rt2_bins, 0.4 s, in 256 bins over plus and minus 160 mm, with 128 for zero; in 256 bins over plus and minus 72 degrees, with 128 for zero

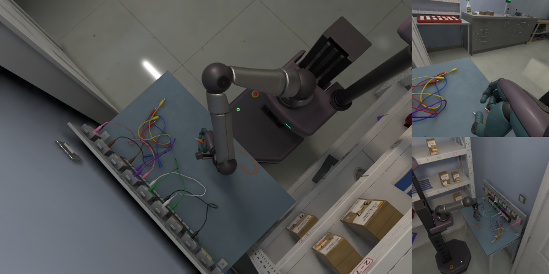R 462 -125 116, 36 -34 -87, -73 -68 -3, 8, tips 17 30 106, 18 64 108, 6 43 74, -10 41 66, -21 39 59. Base. Camera 570 37 1497, -10 -11 -99, -74 68 0

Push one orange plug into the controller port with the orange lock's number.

0 92 138 81 126 128 112 233 128 128 128 128 128 128 128 128 128 128 128 128 128 128 128 128 128 128
